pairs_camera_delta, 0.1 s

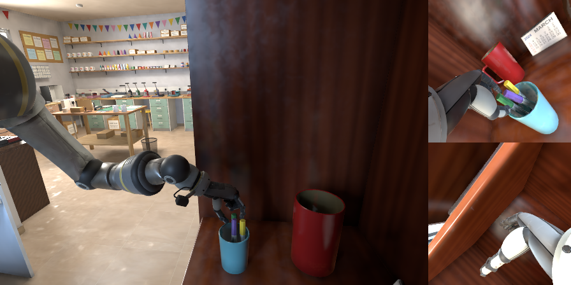R -83 -218 200, 58 -43 69, 75 -5 -65, 81, tips 13 -10 103, 18 89 104, 3 90 105, -11 90 102, -24 88 86. L 52 199 588, 31 90 31, -95 31 6, 17, tips 13 -19 104, 13 -60 105, 6 -37 62, -9 -34 55, -18 -33 50. Camera 497, -4 -95 -31

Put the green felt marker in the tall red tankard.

R: position x=+0 y=+0 z=+0 | L: position x=+0 y=+0 z=+0 grip=-2 thumb thumb_x=+0 thumb_y=-2 thumb_z=+0 index index_x=+0 index_y=+2 index_z=+0 middle middle_x=+0 middle_y=+0 middle_z=+0 ring ring_x=+0 ring_y=+0 ring_z=+0 little little_x=+0 little_y=+0 little_z=-1
